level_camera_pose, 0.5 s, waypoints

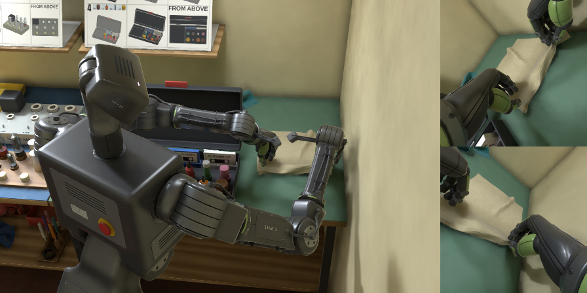R 269 1089 1234, 1 100 3, 22 -3 98, 0, tips 15 45 122, 22 56 125, 5 55 124, -12 52 122, -28 54 109. L 102 1095 1270, 1 100 1, -59 2 -81, 16, tips 15 -32 125, 21 -63 126, 4 -62 125, -13 -61 121, -27 -62 109. Base. Camera 1953, -2 63 77, 100 4 0
R567772559501600503522497598000t500500500i500500500m500500500r500500500l500500500 L526774567501600501441502419016t500500500i500500500m500500500r500500500l500500500 B500500500

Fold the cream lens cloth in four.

Rt502513494i499491497m500497499 L526775570501600500441500419038t500514500i500488500m500488500r500486500l500484500
